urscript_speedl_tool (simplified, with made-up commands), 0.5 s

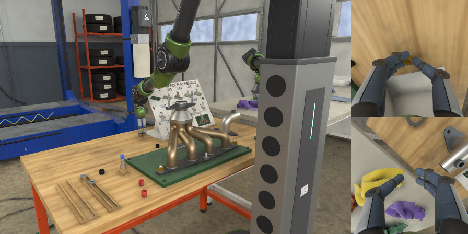R 471 272 1409, 0 100 1, -100 0 3, 23, tips 0 -21 145, 12 19 146, -12 20 147. L -187 426 1311, 3 100 -9, -31 10 95, 8, tips 0 13 145, 12 -9 147, -12 -16 147. Base. Camera 453, 0 25 97, 100 1 0

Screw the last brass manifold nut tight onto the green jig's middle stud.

right: speedl(in_tool([0.000, 0.000, 0.000, 0.00, 0.00, 0.00]), a=5)
right: rq_move(208)
right: set_thumb([0.000, 0.000, 0.000])
right: set_index([0.000, 0.000, 0.000])
right: set_middle([0.000, 0.000, 0.000])
left: speedl(in_tool([0.000, -0.001, -0.010, 0.00, 0.00, 0.00]), a=5)
left: rq_move(255)
left: set_thumb([0.000, 0.002, 0.001])
left: set_index([0.000, 0.000, 0.000])
left: set_middle([0.000, 0.000, 0.000])
set_base([0.000, 0.000, 0.000])
